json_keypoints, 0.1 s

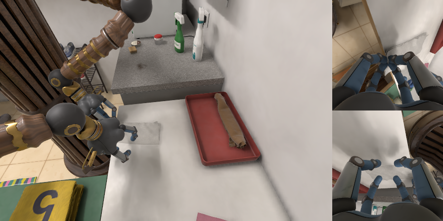R 540 -209 881, 9 35 -93, -74 65 18, 58, tips 0 -39 179, 39 0 179, 0 39 179, -39 0 179. L 406 -114 840, 59 -2 -81, 50 80 34, 5, tips 0 14 175, 11 -1 173, 1 -11 174, -10 4 173. Base. Camera 834 -444 1419, -26 62 -74, 94 33 -5
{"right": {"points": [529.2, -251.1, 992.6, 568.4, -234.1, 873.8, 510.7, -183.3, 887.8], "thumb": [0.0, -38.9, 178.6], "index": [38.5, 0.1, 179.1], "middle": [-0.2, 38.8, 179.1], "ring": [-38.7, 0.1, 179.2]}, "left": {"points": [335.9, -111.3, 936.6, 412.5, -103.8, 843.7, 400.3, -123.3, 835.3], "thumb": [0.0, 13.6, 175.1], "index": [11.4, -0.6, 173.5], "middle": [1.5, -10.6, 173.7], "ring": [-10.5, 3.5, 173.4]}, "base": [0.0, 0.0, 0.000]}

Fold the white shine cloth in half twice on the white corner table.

{"right": {"points": [504.6, -270.2, 985.4, 545.6, -243.9, 869.6, 496.1, -192.0, 887.5], "thumb": [0.0, -37.9, 179.6], "index": [36.5, 0.1, 179.1], "middle": [-0.2, 36.8, 179.1], "ring": [-36.7, 0.1, 179.2]}, "left": {"points": [348.3, -106.1, 945.2, 412.8, -105.7, 843.4, 402.1, -121.9, 838.6], "thumb": [0.0, 1.9, 167.8], "index": [-6.6, 0.4, 162.4], "middle": [0.5, 7.3, 162.1], "ring": [6.5, -0.5, 162.0]}, "base": [0.0, 0.1, 0.000]}
